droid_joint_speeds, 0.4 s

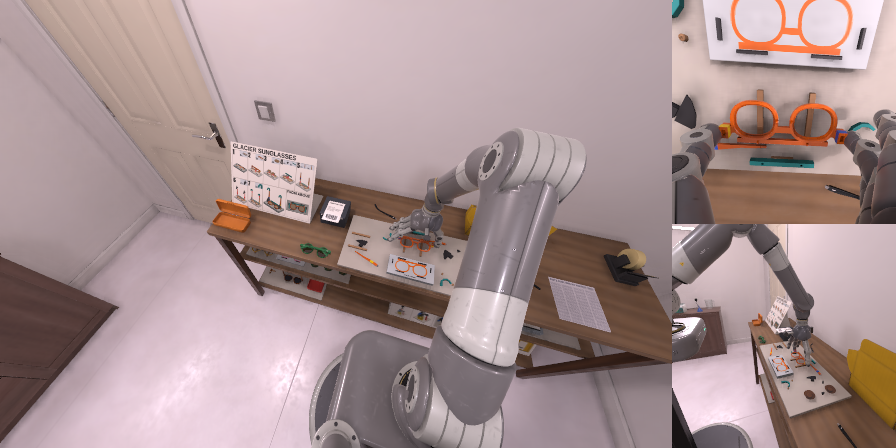R joints 3 44 6 100 -18 42 -95, 618 16 70, 0 0 -100, -1 100 0, 140, tips 0 -84 177, 30 104 172, 0 79 179, -30 104 172. Torso joints 858. Base. Camera 11 179 869, 58 18 -80, 30 -96 0

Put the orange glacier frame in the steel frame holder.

[0.00, -0.04, 0.00, 0.05, 0.00, -0.01, 0.00, 0.18, 0.000, 0.000, 0.000, 0.000, -0.004, 0.002, 0.000, 0.000, 0.000, 0.000, -0.004, 0.002, 0.001, 0.000, 0.000, 0.000]
